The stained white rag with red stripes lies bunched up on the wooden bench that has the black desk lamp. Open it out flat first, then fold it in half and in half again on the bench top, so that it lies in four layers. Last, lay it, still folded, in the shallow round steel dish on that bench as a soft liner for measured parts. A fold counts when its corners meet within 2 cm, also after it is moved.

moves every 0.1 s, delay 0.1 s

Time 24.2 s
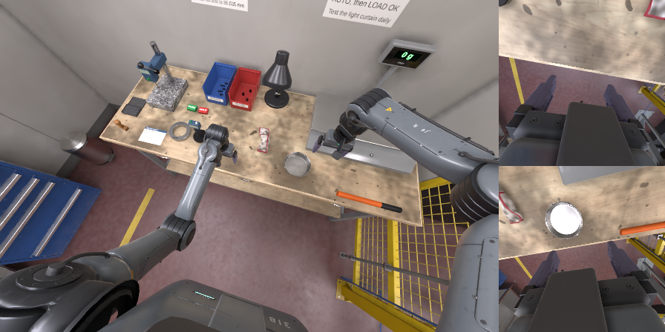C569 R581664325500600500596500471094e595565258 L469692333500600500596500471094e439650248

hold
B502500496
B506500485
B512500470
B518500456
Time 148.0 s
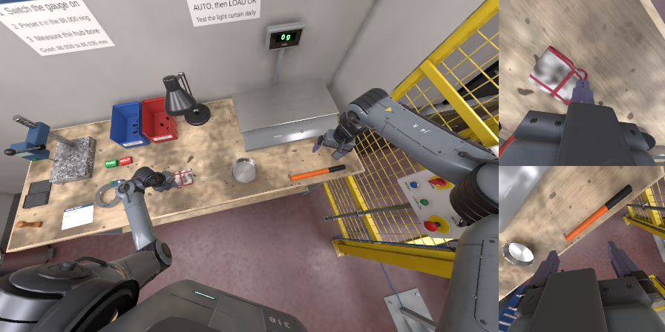C568 R581661330500600500596500472094e595562264 L399719311512599511430516430000e418650230

Le470495496
L500499500500500500500e469493496
L500499500e468491496
Le468489497
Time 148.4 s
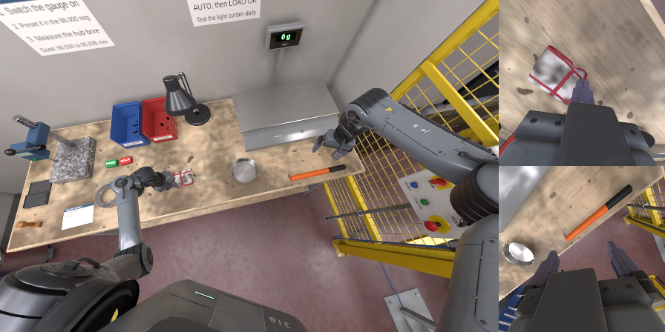C568 R581661330500600500596500472094e596562264 L399718310511599511430515430000e404647229

Le468488499
Le468486500
Le468484502
Le469482503
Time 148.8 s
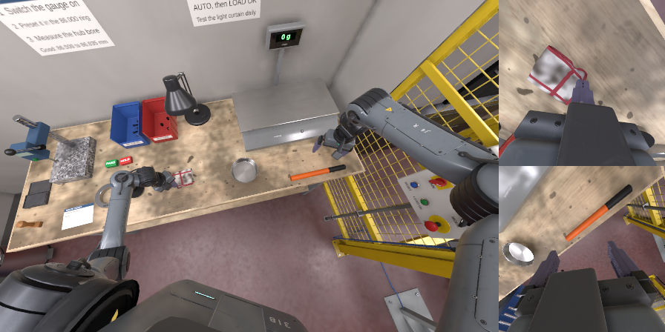C568 R581661330500600500596500472094e596562264 L399718310511599511430515430000e390640229

L500500500e470481505
Le471480507
Le473479509
Le474478511
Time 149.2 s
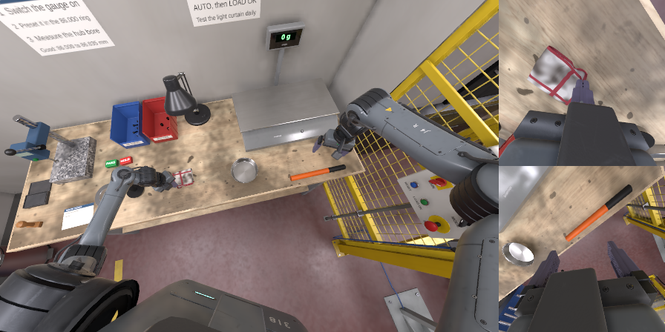C568 R581661330500600500596500472094e596562264 L399719310511599511430515430000e377632232

Le476477513
Le478477514
Le480476515
Le483476517
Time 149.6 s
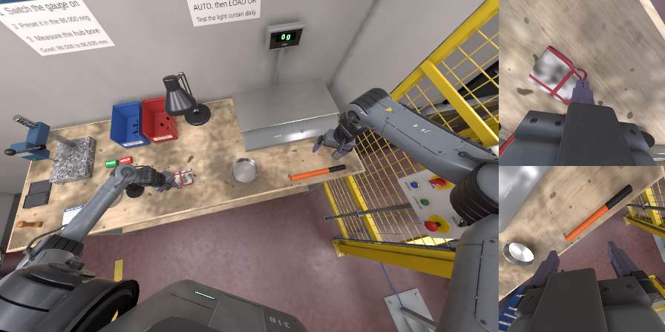C568 R581661330500600500596500472094e596562264 L399718310511599511430515430000e367621238

Le485477517
Le487478518
Le489478518
L500500500e492479518
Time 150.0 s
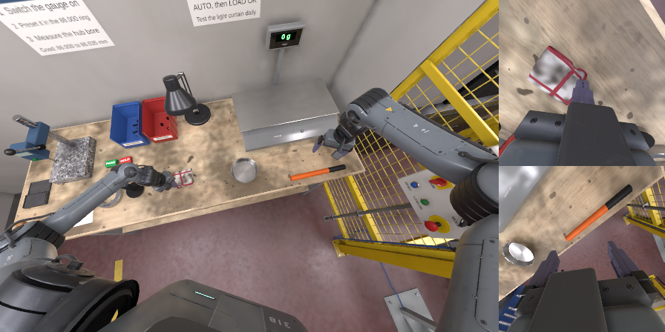C568 R581661330500600500596500472094e596562264 L399718310511599511430516430000e361611246

Le494481517
Le495483516
L499494501497501497500
L499485503494502494500
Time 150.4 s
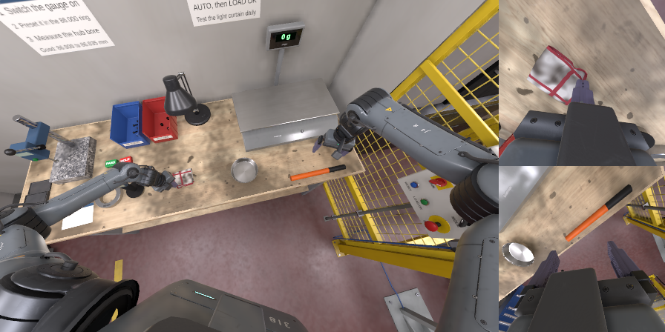C568 R581661330500600500596500472094e596562264 L398717310513599509430516431000e359604252

L498480505492502493500
L498480506491502492500
L498480508490502492500
L497480509490501494500
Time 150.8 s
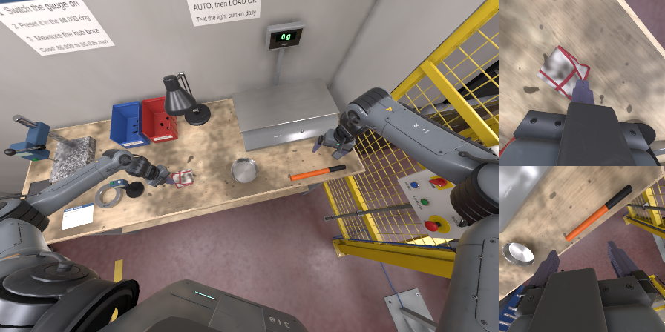C568 R581661330500600500596500472094e596562264 L397708313524597495430514431000e360602257

L496481511490501494500
L497483511489502493500e516503527
L497485512490502494500e518500531
L497488512491501495500e519498529
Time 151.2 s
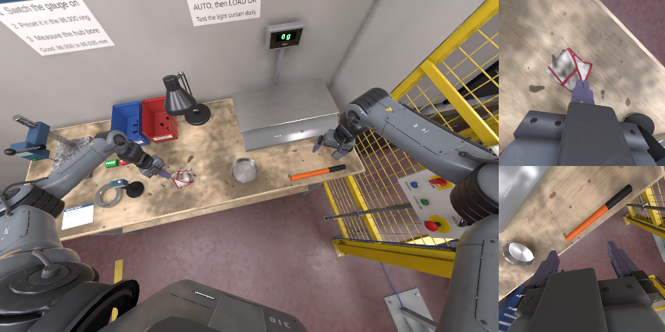C568 R581661330500600500596500472094e596562264 L396701318533592480429511430000e367603268

L498493507494501497500
hold
hold
hold
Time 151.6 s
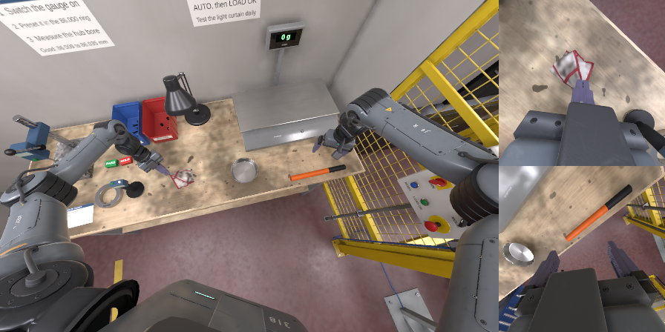C568 R581661330500600500596500472094e596562264 L395699320536590475429509430000e370603273

L504505496503499502500
L508511491507499504500e482492480
L510514487508499505500e482492478
L511513489508499505500
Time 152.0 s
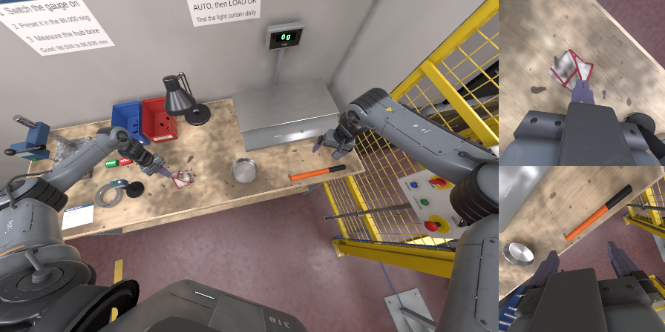C568 R581661330500600500596500472094e595562264 L398703317531594483429511430000e365601267

L511513489508499505500
L509514489508499505500
L507515489508498505500
L506516490508498506500
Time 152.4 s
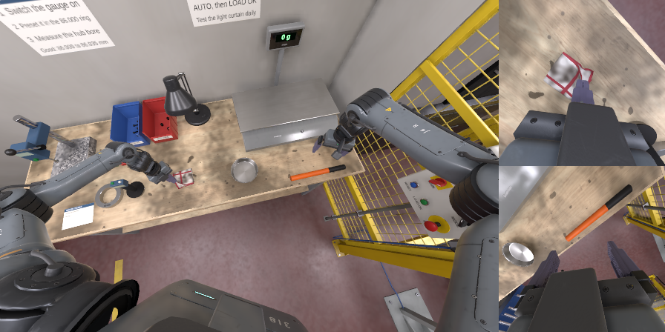C568 R581662330500600500596500472094e595562264 L402710312523597495430513430000e361600260

L503518491508499506500
L501518492508499505500
L497517494508498506500
L495515497507498506500
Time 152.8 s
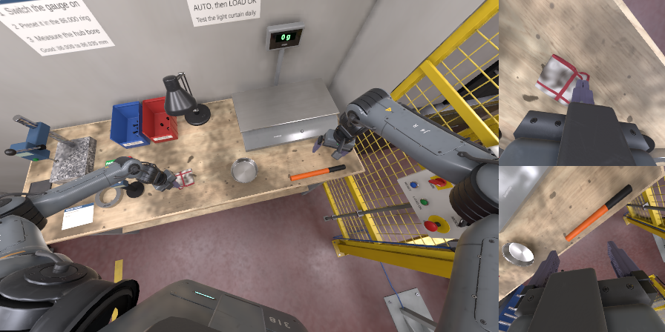C568 R581662330500600500596500472094e595562264 L403717308514599507430515430000e359601256

L497509499
L499502500501500501500
hold
hold
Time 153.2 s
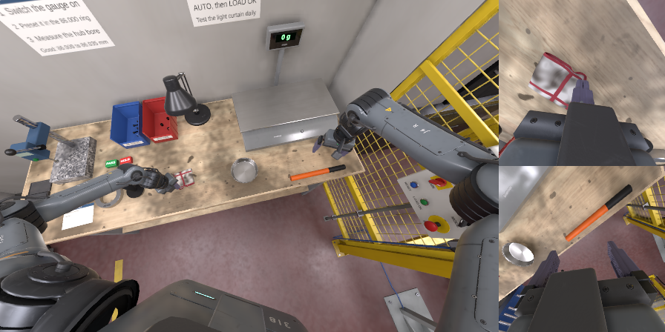C568 R581662330500600500596500472094e595562264 L402719308511599511430516430000e359602255

hold
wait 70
L498498501500502500500
L495496503500504500500
L493498505500505500500
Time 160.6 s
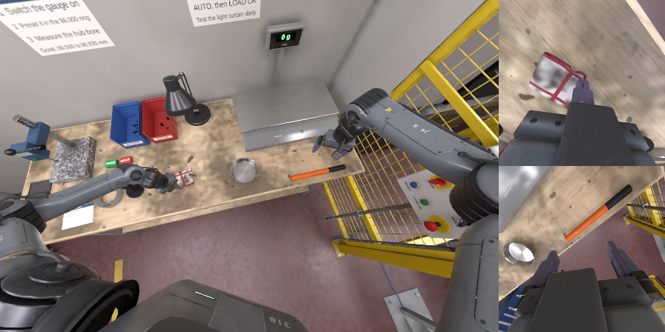C568 R581662330500600500596500472094e595562264 L401719309512599510428516432000e359601256

L493502505500505500500
L495506503500504500500
L497507502
hold
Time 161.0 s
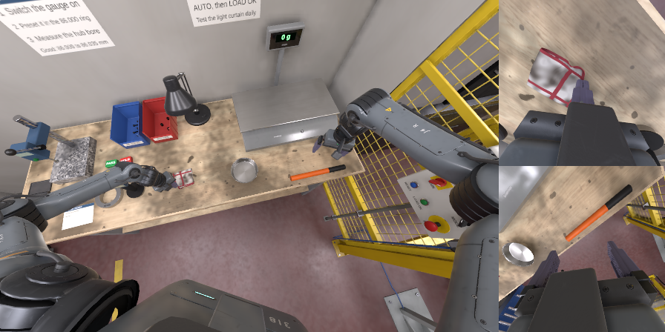C568 R581662330500600500596500472094e596562264 L398721310512599510424516437000e360602256

hold
hold
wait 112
L502492502499499499500
L503484503498498498500
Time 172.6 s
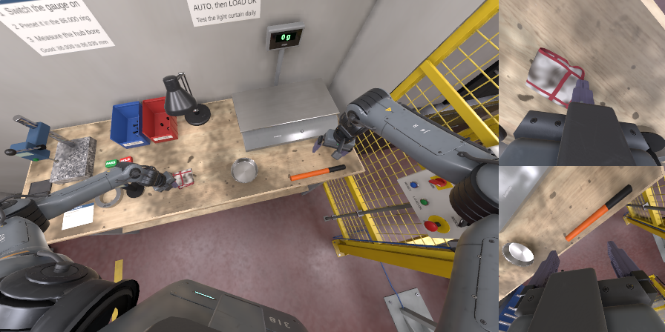C568 R581662330500600500596500472094e595562264 L399720310512599509424515436000e360601256

L504481503497497498500
L506483500497496497500
L510492496498496498500
L511502492499497500500
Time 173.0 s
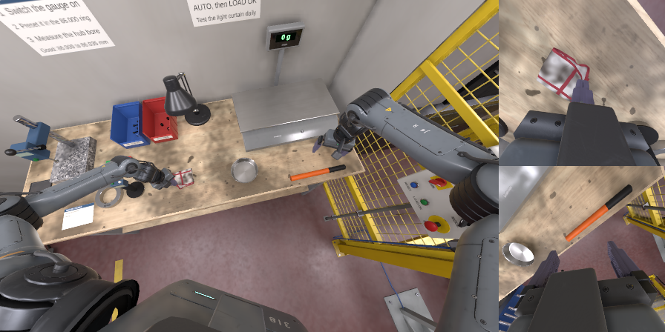C568 R581662330500600500596500472094e596562264 L401713311516599507428516432000e358598257

L508512492501498501500
L503517493503499502500
L499518496503500503500
L497515498502499503516
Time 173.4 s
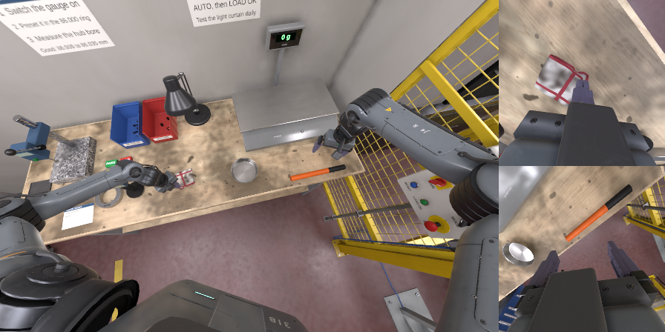C568 R581662330500600500596500472094e595562264 L404718308513599509430516431000e360602256

L497509498
L497502498501500500500
L496499498
L497499498
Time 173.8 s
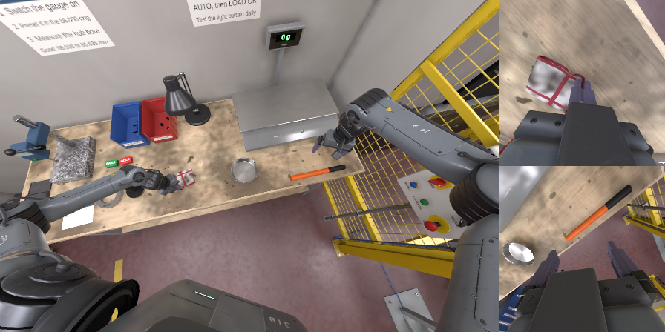C568 R581662330500600500596500472094e595562264 L402721307511599511430516431016e360602255

L499500498
L500500499
hold
hold
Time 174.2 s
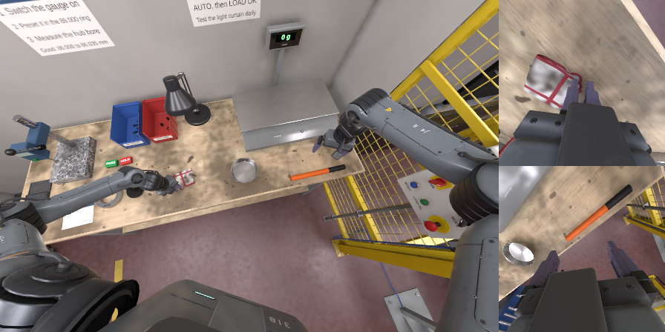C568 R581662330500600500596500472094e595562264 L402721306511599511430516431016e359602255

L499488499
L498478499499499500500
L496480500497490502500
L498488499495481503510
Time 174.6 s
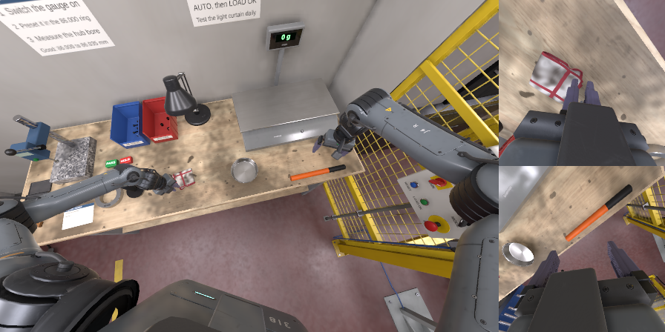C568 R581662330500600500596500472094e595562264 L401714306510599510434514426016e357597255

L499492499494477503500
L499492499494475503500
L499492500494474504500
L499493500494476504500
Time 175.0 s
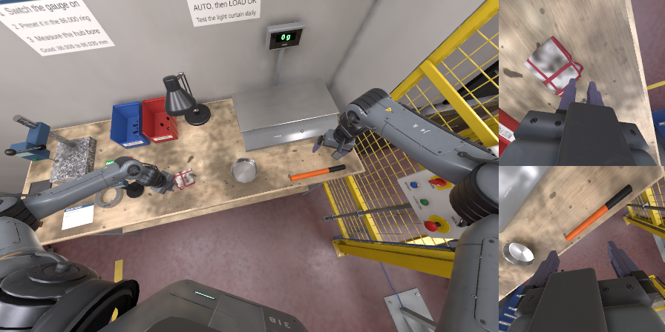C568 R581662330500600500596500472094e595562264 L400711306502600503466504406026e359599257

L500496500496486502500
hold
hold
L500500500500500500500
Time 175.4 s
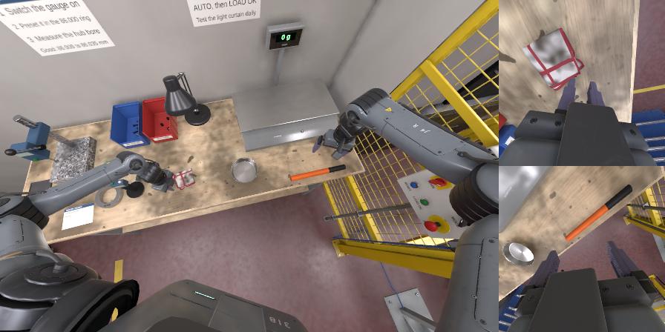C568 R581662330500600500596500472094e596562264 L400710306500600500478500402026e360601257

L501501500500502500503
L505503500500511500500
L510506501500522500500
L513507502500526500500
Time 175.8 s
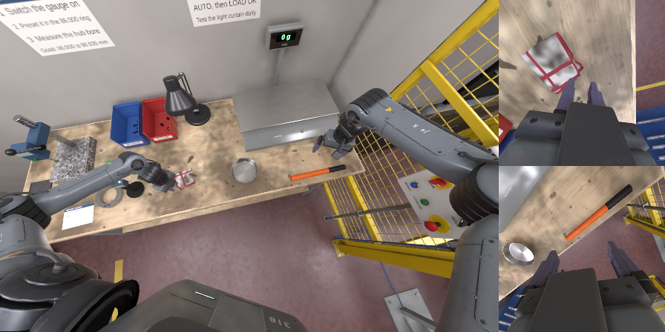C568 R581662330500600500596500472094e596562264 L402711306500600500462500408029e361603258

L513507501500527500500
L512507501501527499500
L511508500500527499500
L510509501500527500500
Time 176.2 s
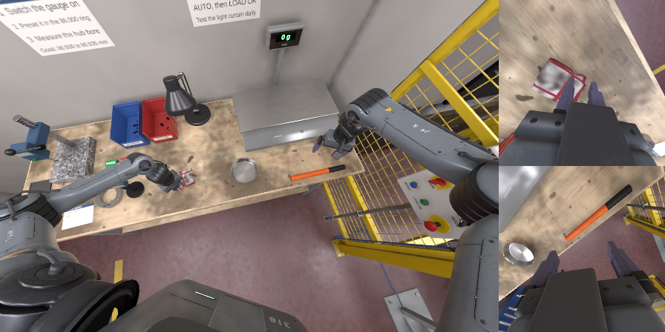C568 R581662330500600500596500472094e595562264 L408714306501600500428500431029e364606260

L509510501500525500500
L507515500500516500500
L506521500501507500500
L504520500
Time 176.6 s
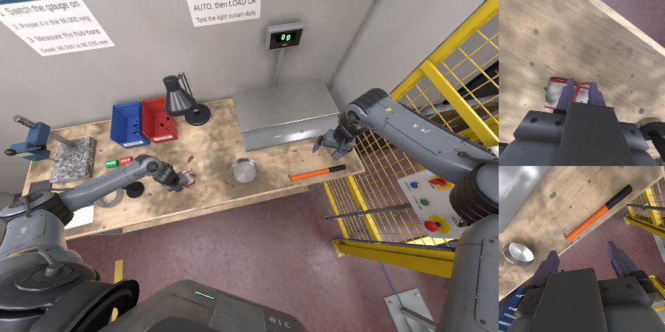C568 R581662330500600500596500472094e595562264 L411721307501600500412500452029e368610262

L501514500500500500503
L499507500
L500503500500500500507
L499503499
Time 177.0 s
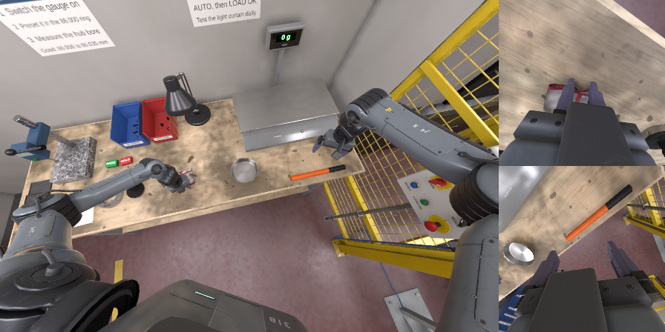C568 R581662330500600500596500472094e596562264 L412725307501600500412501453029e369612262

L498502499500501500510
L498502499500502500500
L498502498499502500500
L498502498499502501500
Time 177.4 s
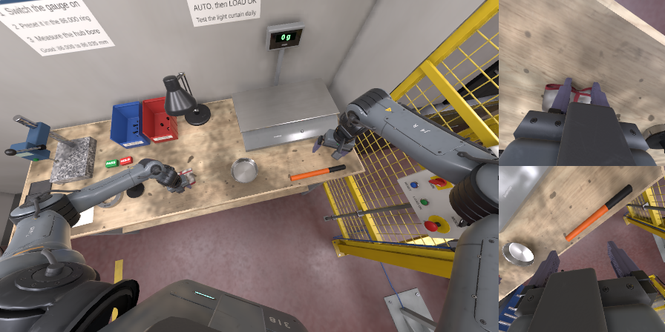C568 R581662330500600500596500472094e596562264 L411725307501600500411501455039e368612262

L497502498499502501500
hold
hold
hold
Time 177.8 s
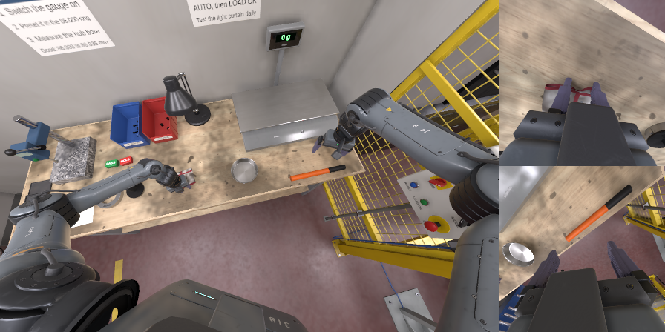C568 R581662330500600500596500472094e596562264 L411725307501600500410501457039e368612262

L497491497500499501500
L494481497500496501500
L492480500499486500500
L493485499499476500487
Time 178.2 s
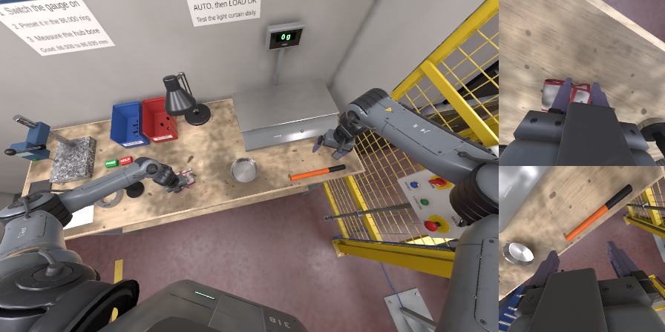C568 R581662330500600500596500472094e595562264 L408719306500600500415501448039e365608261

L492488498500472500500
L490488498500471500500
L488489499499471500500
L489490499499472500500
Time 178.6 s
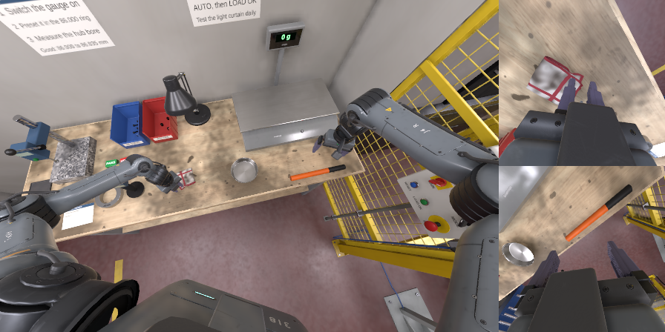C568 R581662330500600500596500472094e596562264 L404713305500600500445500416026e362604259

L489490498500472500500
L490491498500474500500
L493494499500484500500
hold
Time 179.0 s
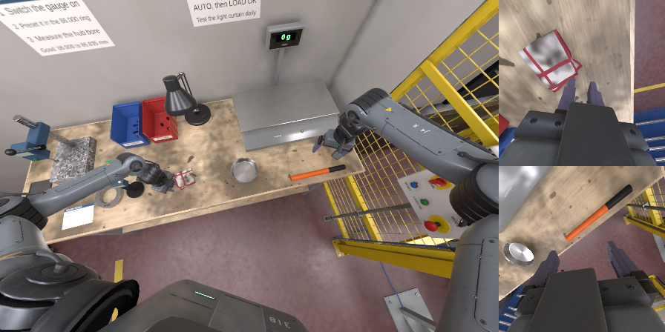C568 R581662330500600500596500472094e596562264 L400710305500600500478500402026e359600257

hold
hold
L510505505499486500500
L520511510499471500500
L524513511500467500500
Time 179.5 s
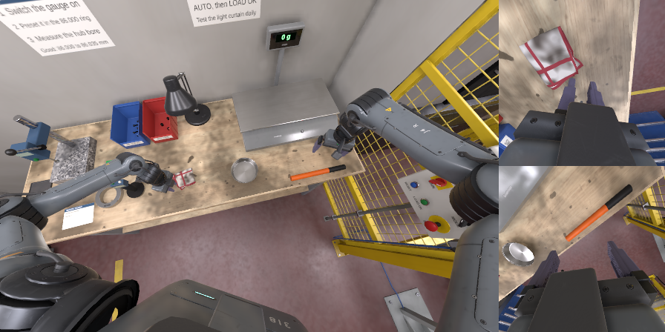C568 R581662330500600500596500472094e596562264 L403711306501600499494499400026e363606258

L521514510500469501500
L516519507500476501500
L512523505500484500500
L506521503500492500500
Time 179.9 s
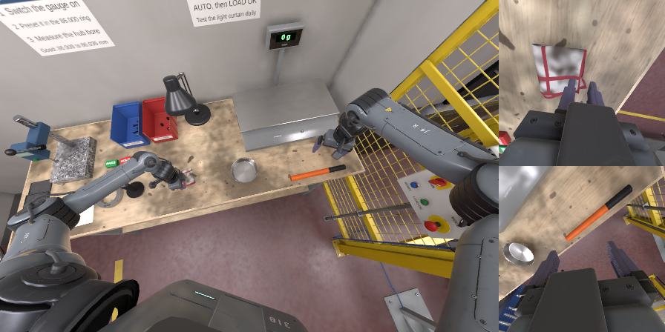C568 R581662330500600500596500472094e596562264 L411719310500600499535499406026e371616259

L502516501
L500510500
L500504500501500500494
hold
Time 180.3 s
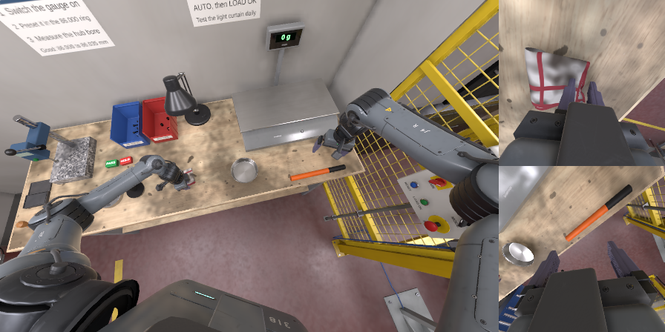C568 R581662330500600500596500472094e595562264 L412724311500600500539500408026e372619259

hold
hold
L500503498499501500494
L499502499
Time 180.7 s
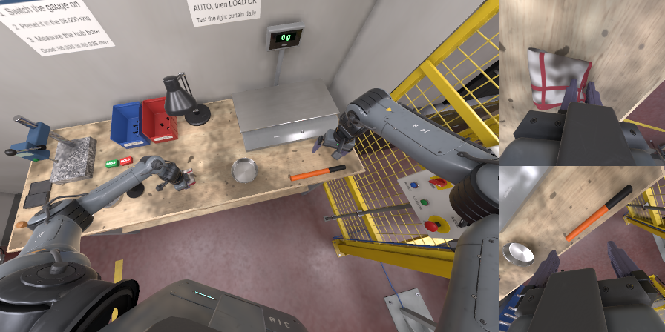C568 R581662330500600500596500472094e596562264 L412724311500600501539501408014e373619259

L499502500499500500493
L498503502500500500493
L499503502
L498503502500500500495
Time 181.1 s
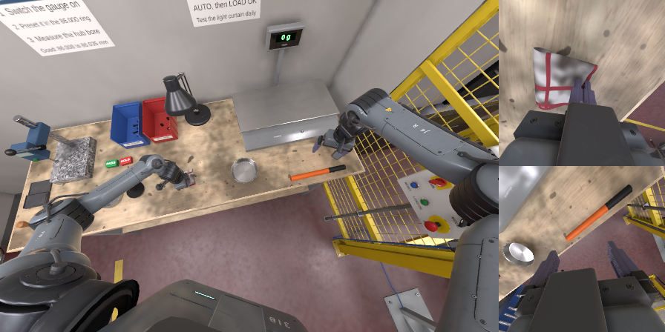C568 R581662330500600500596500472094e596562264 L412724312500600500539500408005e373619259

L498503503
hold
hold
hold
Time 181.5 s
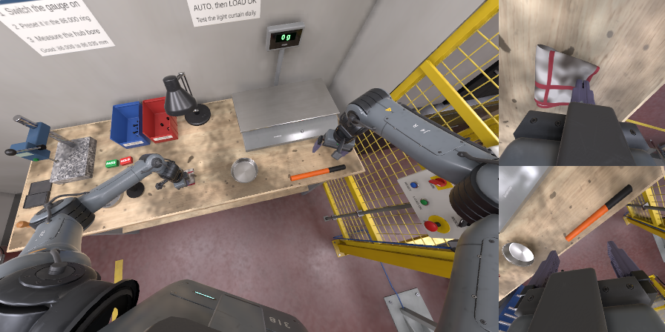C568 R581662330500600500596500472094e596562264 L412724313500600500539500408001e373619260

L499491501
L498480502
L498475503
L499477502
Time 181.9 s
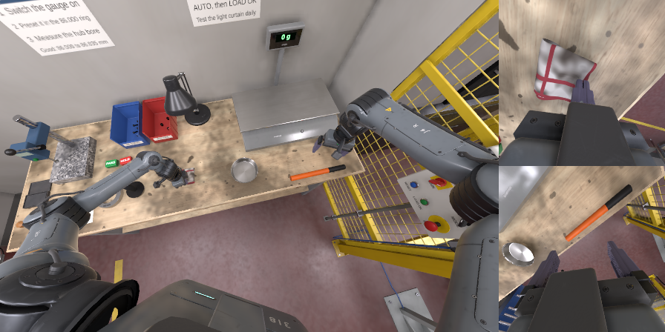C568 R581662330500600500596500472094e595562264 L411717314500600500539500408001e370615260

L500486501
hold
hold
hold
L498489506498503499500
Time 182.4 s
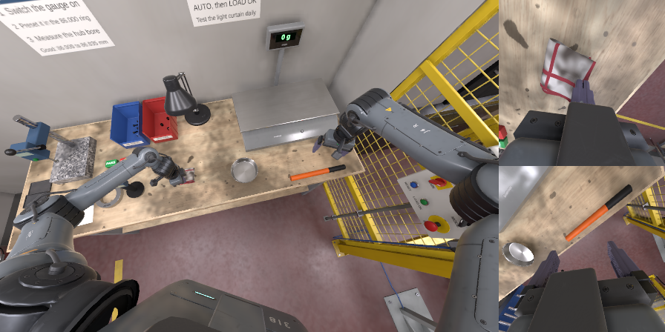C568 R581662330500600500596500472094e596562264 L411714314500600500539500408001e369614260

L497478513496507498500
L495474519495508499500
L494476520495508499500e505486524
L494481524496505498500e506483527
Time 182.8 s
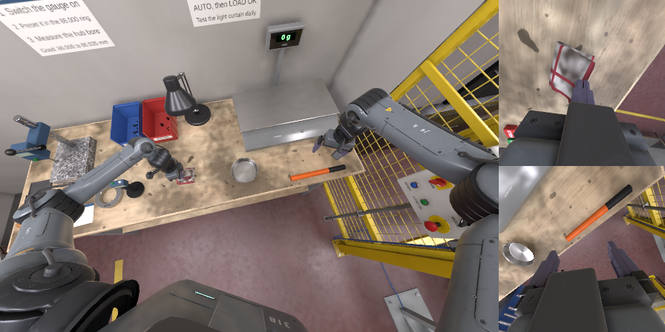C568 R581662330500600500596500472094e596562264 L410705320502600494529494405001e371610268

L490487529497501499500e509486526
L491496531499500500500e513489525
L491503532501500501500e514492522
L491511531503500501500e515499516
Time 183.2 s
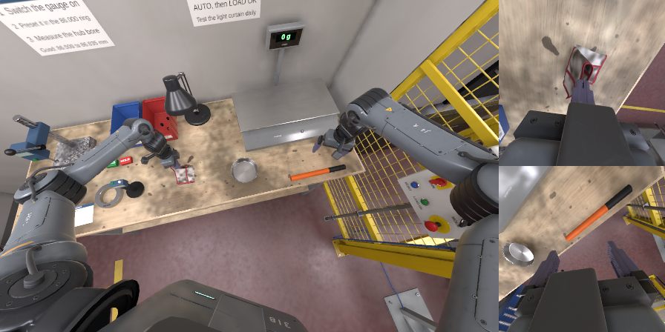C568 R581661330500600500596500472094e596562264 L406700333503600491527491404001e376604279

L491517529505500501500
L493523525506500502500
L494527522506500502500
L494529518505500502500
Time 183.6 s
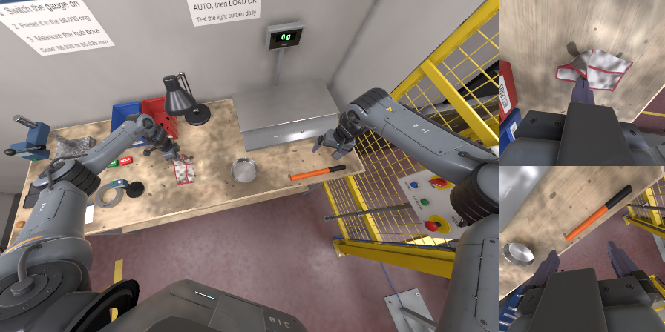C568 R581661330500600500596500472094e596562264 L402709345501600498527498404001e384608284

L495528516505500502500
L497524512504500501500
L498519507
L498510503
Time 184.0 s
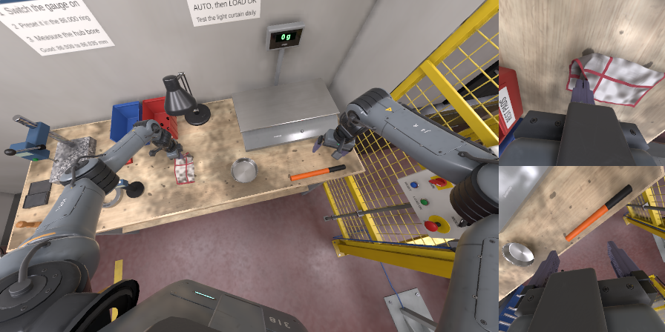C568 R581661330500600500596500472094e596562264 L400720351499600504527504404001e392612287

L499503501501500501500
L500501500
hold
hold
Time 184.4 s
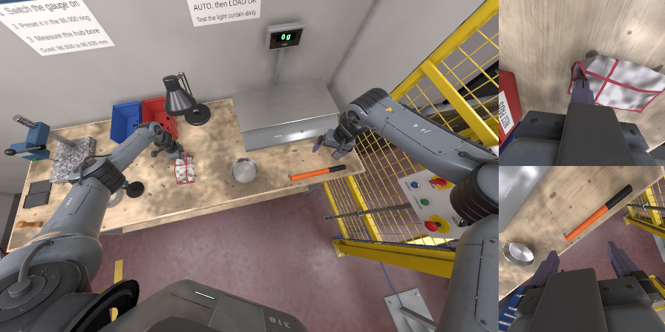C568 R581661330500600500596500472094e596562264 L400722352498600505527505404001e393612287

hold
L499500501500500500519
L499500503500500499525
L499499505
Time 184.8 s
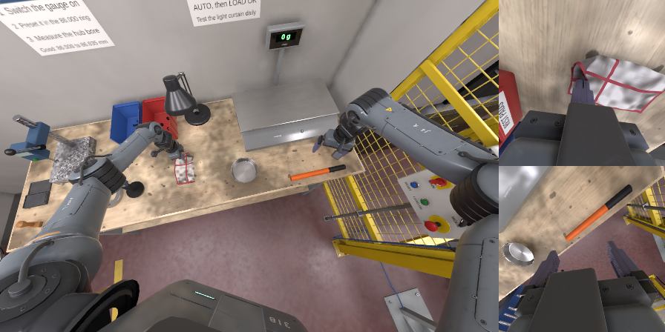C568 R581661330500600500596500472094e596562264 L399722353499600505527505404001e393612287

L499499505500500500500
hold
hold
L500500500
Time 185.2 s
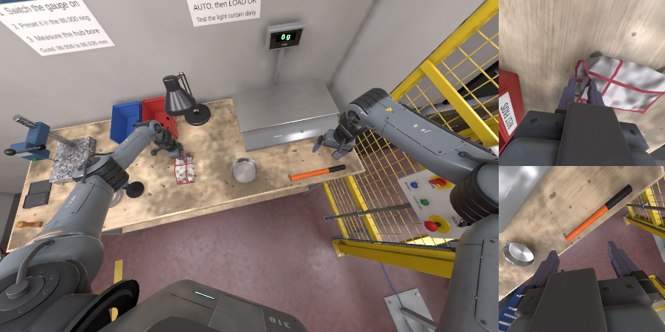C568 R581661330500600500596500472094e596562264 L399721354499600505527505404026e395612288

hold
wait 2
L500489499
L500477497
L498470494498504500500
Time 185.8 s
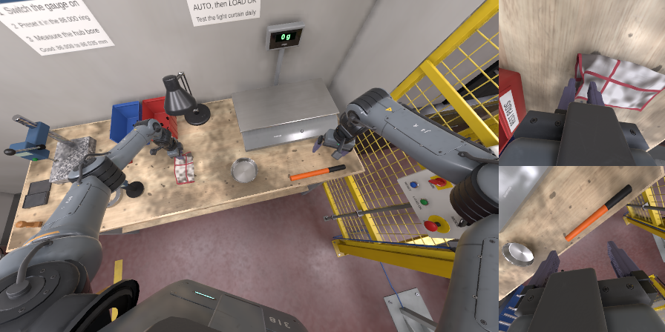C568 R581661330500600500596500472094e595562264 L399716353499600505527505404026e390610287

L500470491497508499504
L500474491497508499500
L499480491497506499500
L500488495498504499500
